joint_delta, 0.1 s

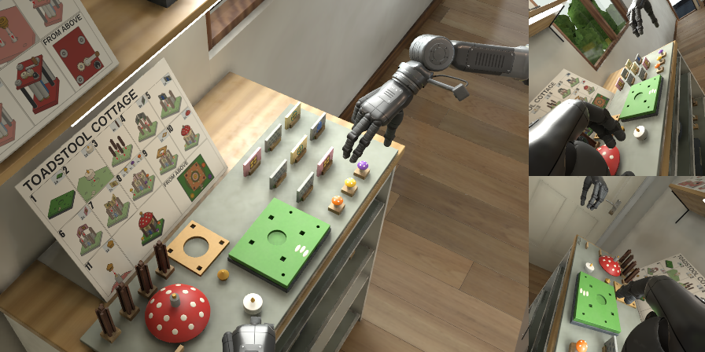R joints 51 73 -42 109 116 -57 -42, 427 -248 1038, 13 28 -95, 40 86 31, 96, tips 15 -12 123, 24 105 124, 6 106 125, -10 40 66, -21 39 60. L joints 59 76 -52 109 120 -54 -44, 427 254 1040, 14 -28 -95, -40 86 -32, 36, tips 15 -21 124, 24 -73 125, 6 -72 125, -10 -40 66, -21 -39 60. Torso joints 310. Base. Camera 219 665 2014, 29 -59 -76, -90 -43 0

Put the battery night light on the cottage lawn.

R504490497488496494499500t500500500m499500500r500500500l500500500 L503490498488496494500501t500500500i500500500m500500500r500500501l500500500 B529498481
